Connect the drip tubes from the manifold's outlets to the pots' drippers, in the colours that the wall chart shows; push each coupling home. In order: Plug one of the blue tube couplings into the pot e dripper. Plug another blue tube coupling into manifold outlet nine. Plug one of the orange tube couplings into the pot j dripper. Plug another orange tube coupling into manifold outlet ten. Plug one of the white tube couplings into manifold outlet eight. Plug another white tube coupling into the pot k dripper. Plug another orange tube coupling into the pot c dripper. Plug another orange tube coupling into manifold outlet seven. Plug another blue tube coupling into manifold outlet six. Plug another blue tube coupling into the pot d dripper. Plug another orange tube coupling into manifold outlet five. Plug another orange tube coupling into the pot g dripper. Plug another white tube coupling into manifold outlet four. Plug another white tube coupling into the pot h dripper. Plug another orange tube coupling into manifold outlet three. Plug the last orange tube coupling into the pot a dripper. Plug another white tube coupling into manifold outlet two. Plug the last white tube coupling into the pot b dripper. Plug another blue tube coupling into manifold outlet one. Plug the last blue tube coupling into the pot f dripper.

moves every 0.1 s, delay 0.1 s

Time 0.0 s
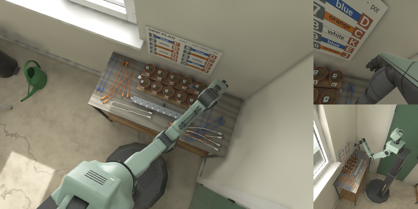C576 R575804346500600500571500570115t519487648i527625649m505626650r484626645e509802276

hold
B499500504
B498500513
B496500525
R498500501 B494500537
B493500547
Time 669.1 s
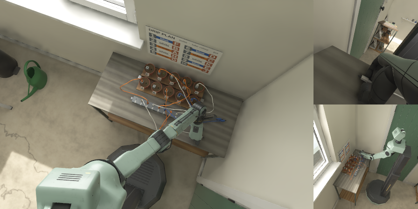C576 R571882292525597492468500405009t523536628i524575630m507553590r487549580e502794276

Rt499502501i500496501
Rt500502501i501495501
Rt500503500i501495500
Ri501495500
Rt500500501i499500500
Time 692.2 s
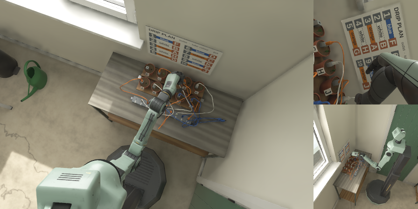C576 R536816365564573523506465594045t521513649i519601650m508552590r487548579e463814252

R521496492506515508500t499498500
R521496492507515508500
R521498491507515508500
R521498491507515507500
R521498491507515507500
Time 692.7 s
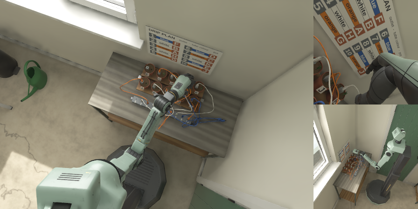C576 R548815360557581516538457582047t519510649i519601650m508552590r487548579e466813256

R521499491507515508500
R520499491507515507500
R520499491507515507500
R519500490507515507500
R520500490508515507500
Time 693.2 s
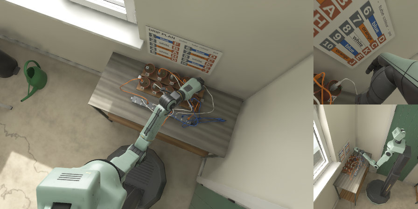C576 R559814355548587512565455561047t519510649i519601650m508552590r487548579e470812260

R519501491508515507500
R519502491507515507500
R519502490507515506500
R518503490507515506500
R517503490507515506500
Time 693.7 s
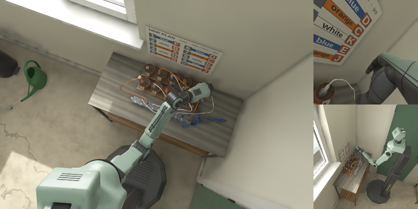C576 R570815349540591513585458532047t519510649i519601650m508552590r487548579e475809264

R518503490507515506500
R518504490508516506500
R517504490508516506500
R516505489507515506500
R516505490507515506500
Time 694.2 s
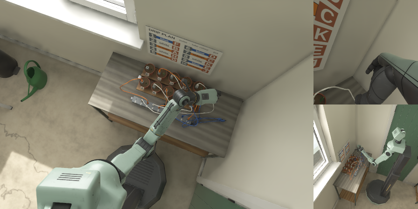C576 R579818344533593516594467499047t519510649i519601650m508552590r487548579e481806268

R515506490507515506500
R515506490507516506500
R515507489507516506500
R515507489508515506500
R515508489507515506500
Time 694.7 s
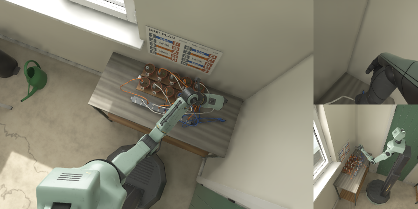C576 R588822337527594522592482464047t519510649i519601650m508552590r487548579e489802273

R515508489507516506500
R514509490507516506500
R514510489507516506500
R514511489507516505500
R513511489507515505500
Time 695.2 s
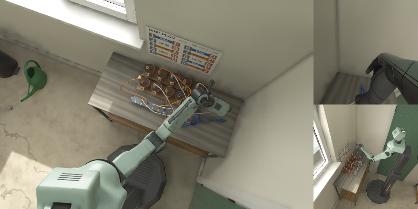C576 R596826332524593527579498439047t519510649i519601650m508552590r487548579e495798275

R512512489507515506500
R512512489507515506500
R511511491506514505500
R509510492505511504500
R507507494504508503500
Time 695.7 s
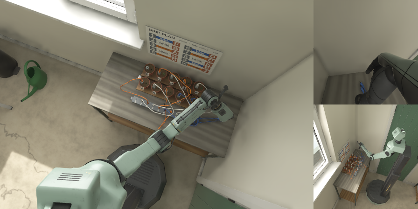C576 R603833326523591534556516419047t519510649i519601650m508552590r487548579e504792276

R504505496502506502500
R501502498
R500500499500501500500
R500500500
hold
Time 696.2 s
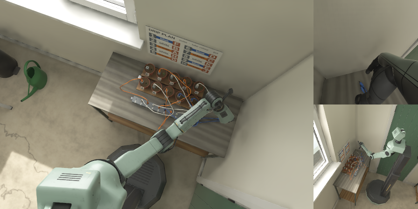C576 R604835325523591535549520415047t519510649i519601650m508552590r487548579e506791276

R500500500
R500504500e500504500
R500510500e500511500
R500517500e500518500
R500523500e500521500
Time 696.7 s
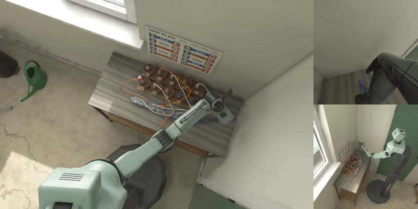C576 R605839325523591535549520415047t519510649i519601650m508552590r487548579e506793277

R500527500e499522499
R500524500e500521500
R500521500e500521500
R500519500e500521500
R500520500e500521500
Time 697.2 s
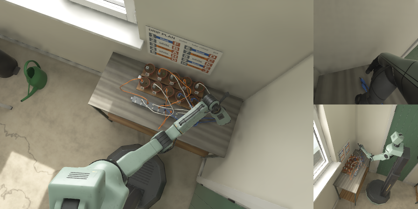C576 R605852325523591535549520415047t519510649i519601650m508552590r487548579e506805276

R500520500e500521500
R500520500e500521500
R500520500e500521500
R500517500e500520500
R500511500e501517500
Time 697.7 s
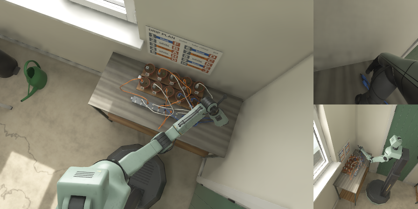C576 R605863325523591535549520415047t519510649i519601650m508552590r487548579e506817276

hold
R499501500
hold
hold
hold
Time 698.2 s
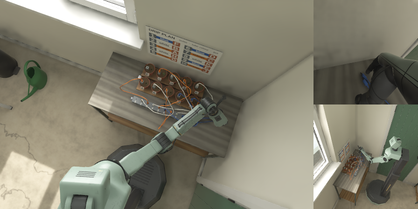C576 R604865325523591535549520415047t519510649i519601650m508552590r487548579e506821277

R502504505
R504507511
R506510516
R506513517
R504513511
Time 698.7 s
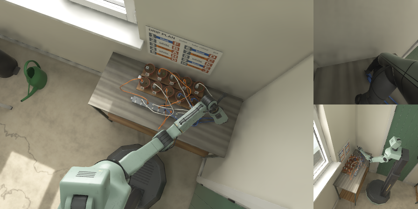C576 R607869330523591535549520415047t519510649i519601650m508552590r487548579e508818279

R502512504
R501509501
R500506500
R500503497
R500501493
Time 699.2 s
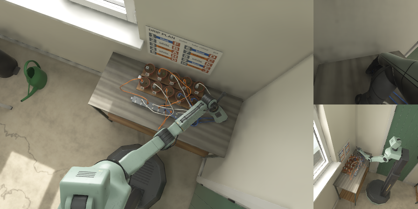C576 R607874332523591535549520415047t519510649i519601650m508552590r487548579e509816281

R501501489i500501500
R501501486
R501501483i500502500
R502501481
R502501480
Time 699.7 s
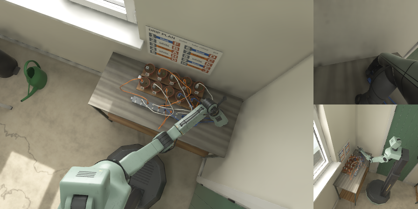C576 R608874325523591535549520415047t519510649i520600650m508552590r487548579e508819278

R502501480i499503500
R502501480
R502501480
R501501483
R501500487t500501499i500500497
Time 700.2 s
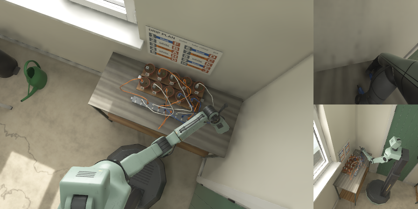C576 R609874314523591535549520415047t519510649i519601650m508552590r487548579e506824271

R500493495t500504494i500495491
R500483501500501500500t501509486i501491486
R500475499498505499500t502511482i502491484
R500472493496509498500t502509486i502491489
R499476489494512498500t502508493i502491495
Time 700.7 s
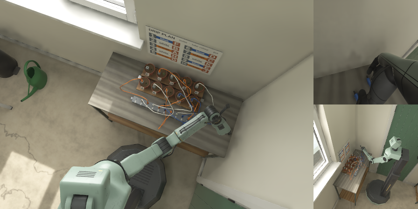C576 R609866311526591532545518412031t521522633i521591633m508552590r487548579e506824270

R498482486493514498500t501507498i502490499
R496495484493515498500t500507500i500495500
R495506483493515498500t500506500i501495500
R494515484494513499500t500502500i500498500
R494520487495510499500
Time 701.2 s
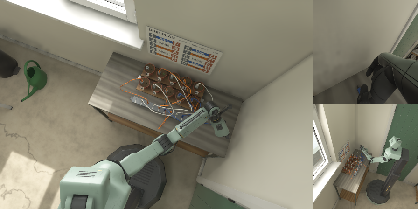C576 R608862302536593512521505402015t522532629i523580631m508552590r487548579e508821274

R494520490496507499500t500501500
R496515493498505500500t500500499i500497499m500500499
R498508496499503500500t501504498i501494498m500500497r500500498
Rt500501500i500499500m500500501r500500501
Ri500502501m500500501r500500501
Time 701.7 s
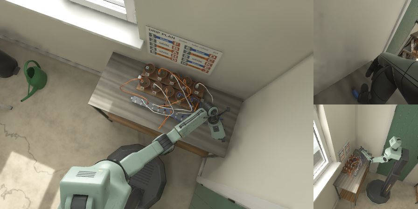C576 R606870297537593504511500401011t523534628i524576629m508552588r487548579e507821275

hold
R500500500500499500500
R500499500499496501500
R501497500498493502500
R501496500498490503500
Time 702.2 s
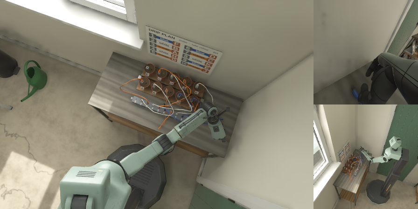C576 R606870297536593505515499401012t522534629i524579631m508552589r487548580e507822274

R501497500497487503500
R501497501496485503500
R501496502496484503500
R501497503496483504500
R501499503496483504500
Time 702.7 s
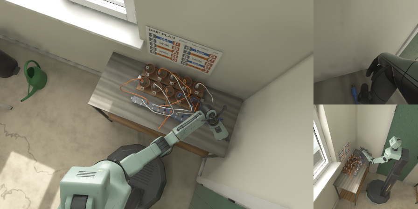C576 R606868298528596507541495409012t522534629i524579631m508552589r487548580e504825271

R501498503496483503500
R501499503495482503500
R501500504495483503500
R501500504495483502500
R501501504495483502500
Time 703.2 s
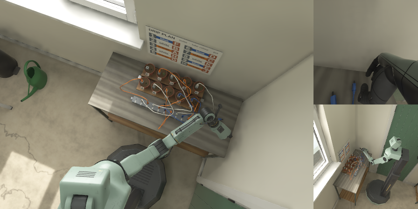C576 R606867300519598506569491428012t522534629i524579631m508552589r487548580e501828268

R501502504495483503500
R502500504495483503500
R502501504495483502500
R501501504495483502500
R501501504495483502500
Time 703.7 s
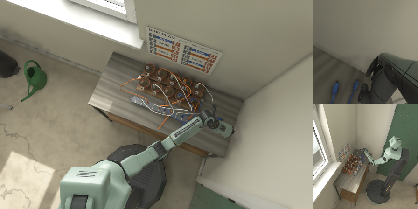C576 R607868302513599501589489456012t522534629i524579631m508552589r487548580e499830265

R501501503495483501500
R501501503495483501500
R501500503494483501500
R502500503494483501500
R501501502495484501500
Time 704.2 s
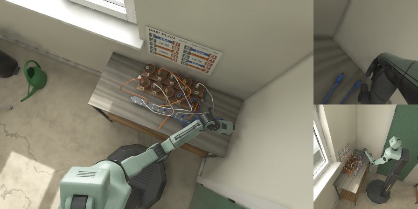C576 R607869304511599493599488489012t522534629i524579631m508552589r487548580e498831263

R501501502495484500500
R501500501494483499500
R501500501494483499500
R500500502494483500500
R500500501494483499500
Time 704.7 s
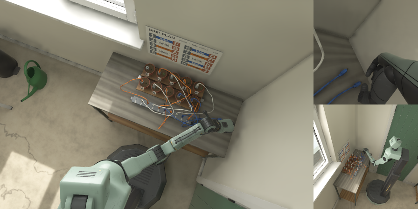C576 R608869304515598485597489523012t522534629i524579631m508552589r487548580e498832260

R501500500494483499500
R500500500494483499500
R500500501495483498500
R500501501495483498500
R500500500494484497500
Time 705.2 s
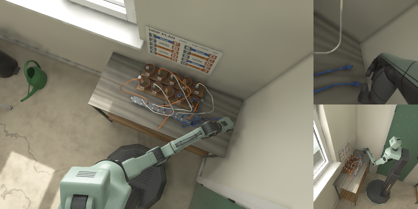C576 R609869304523595480584491554012t522534629i524579631m508552589r487548580e498833258

R499500499494484497500
R499501500494483498500
R499501500494483497500
R500501500495484497500
R500501499495484498500
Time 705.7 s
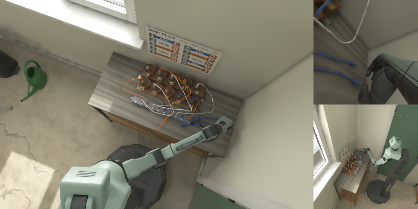C576 R609869304535591478562495579012t522534629i524579631m508552589r487548580e497834255

R500500499495486498500
R500500499496488498500
R500500500497491498500
R500500500498494499500
R499501500499497500500
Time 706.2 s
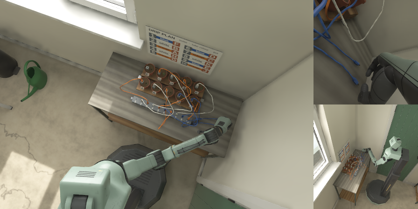C576 R609869304544588480542500591012t522534629i524579631m508552589r487548580e498834254

R500500500500499500500
hold
hold
R500506500
R500513501500501500500
R499517501
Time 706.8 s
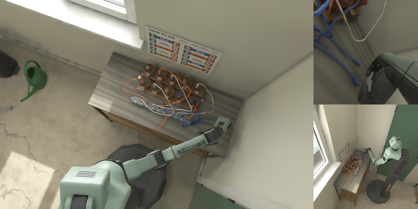C576 R609871304544588481540500591012t522534629i524579631m508552589r487548580e498834254

R499518501
R500517501500501499500
R500515500
R499511500500500500500
R499508500
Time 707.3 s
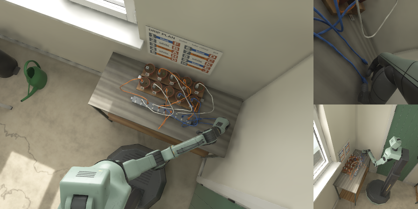C576 R609879305544587480542500591012t522534629i524579631m508552589r487548580e497835253

R500505500
hold
Ri499501501
Rt500502500i500499501
Rt500505500i500496501
hold
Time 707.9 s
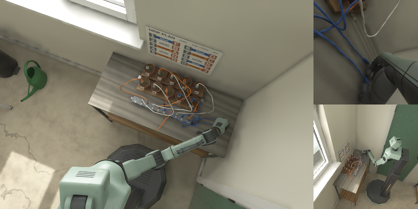C576 R610880305544587480542499591012t522534629i523578630m508552589r487548580e497834253

R499505499i500496501
Rt500502500i500495500
hold
Rt500501500i500495500
Rt500502500i500496501
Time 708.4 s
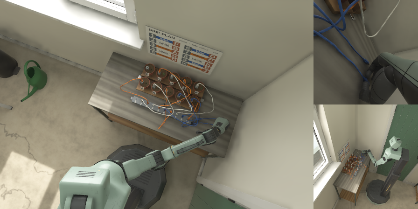C576 R610880305545587480542499591004t522540629i524572630m508552589r487548580e497834253

Rt500503500i500496501
Rt500503500i500496501
Rt500499500i500500501
Rt501502498i501497499m500500499r500500499
Rt501506497i501494497m500500496r500500496
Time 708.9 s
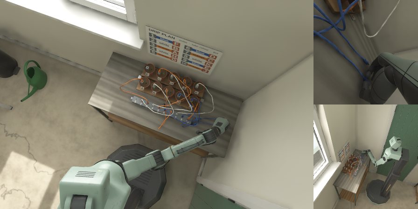C576 R610880305545587480542499591001t522541629i524570630m508552589r487548580e497834253

Rt501509496i501492496
R498504498m500500496r500500496
R498499498i502492497m500500496r500500497
R499492499m500500496r500500497
R500482500t501507497i501493497m500500496r500500497
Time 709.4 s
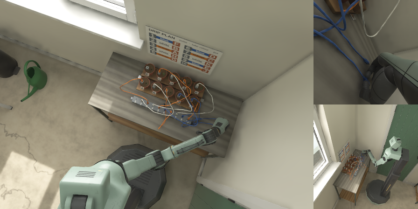C576 R609880305544588480542500591000t522542628i524570630m508553584r487548575e496835253

R500476500t501504498i500496498m500500496r500501497
R500478500t501503499m500500496r500501497
R500483500m500500497r500501497
R501491500m500501497r500501497
hold
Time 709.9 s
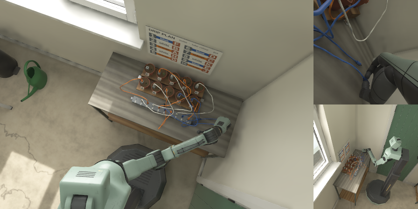C576 R609869305544587480542500591000t523541629i524569630m508553578r487550570e498834254

R500500500
Rt500505498r500502499
R500499500
R501493499499500498500
R502485499498500496500
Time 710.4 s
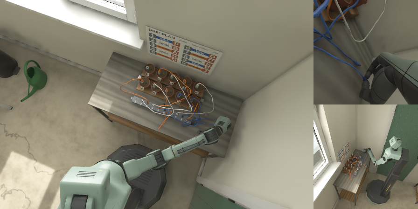C576 R609869305544587480542500591001t522542628i524569630m508554576r487552567e498834254

R502478498497501494500
R503471497497501492500
R503467497497501491500
R503465496496502491500
R503464496495502491500i501495498
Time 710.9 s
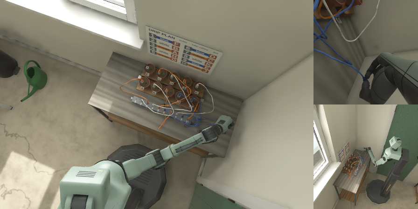C576 R611856303554580475543499590001t522542628i524569630m508554576r487552567e496834255

R503463496496502490500t501506498
R503463496496502490500t501505498
R503463496496502490500t501504498i501496498
R503463496496502491500
R503463496496502491500
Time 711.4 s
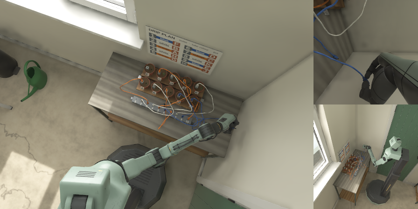C576 R613835300567567468546497589000t522542629i525569631m508554576r487552567e496834257

R503463497496502491500
R502464497496502491500
R501465498496502492500
R501466498497501493500
R502471499498501494500
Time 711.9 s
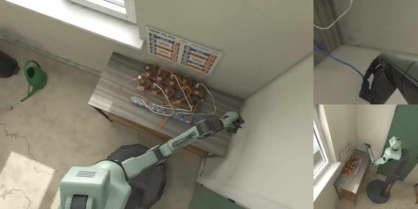C576 R615814298576552461548496588001t523542629i525569630m508554576r487552567e499832260

R501478499498502495500
R500487499499501497500
hold
hold
hold
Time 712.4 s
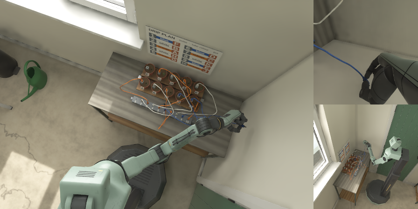C576 R616803298579546459549495587001t523542629i525569630m508554576r487552567e501830262

hold
hold
hold
hold
hold
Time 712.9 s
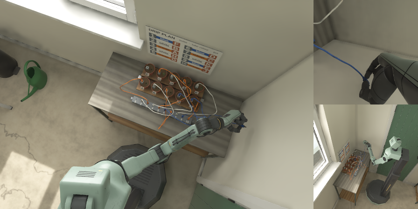C576 R616804298579546458549495587001t523542629i525569630m508554576r487552567e501830262

hold
R499494501499500498500
R498486501499501497500
R496479502499502496500
R494474502499502495500
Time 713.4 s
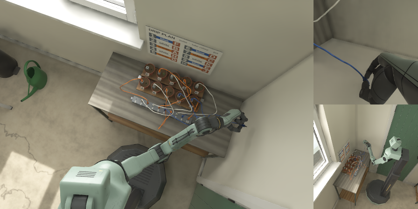C576 R615799298580543457550494587001t523542629i525569630m508554576r487552567e501830262

R493470502499502494500
R493468501498502493500
R492467502498503493500
R491467502499503493500
R491466502499503493500
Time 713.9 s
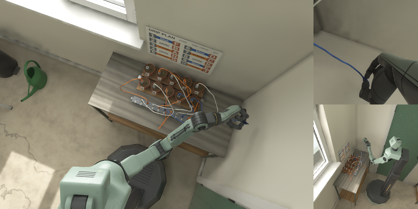C576 R611780299582531452553489584001t523542628i525569630m508554576r487552567e503827268

R491467502499502494500
R492468501499502495500
R492470501500503495500
R493475502500502495500
R495480502500501496500i500495497
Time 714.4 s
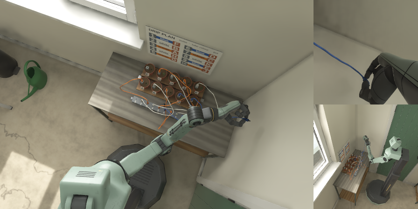C576 R607764299583523449555485582001t523542628i525569630m508554576r487552567e505823273

R497488500t501505498i501494497
Rt501506498i501493497
Rt501507497i501492496
Rt501509497
Rt501510496i502491495
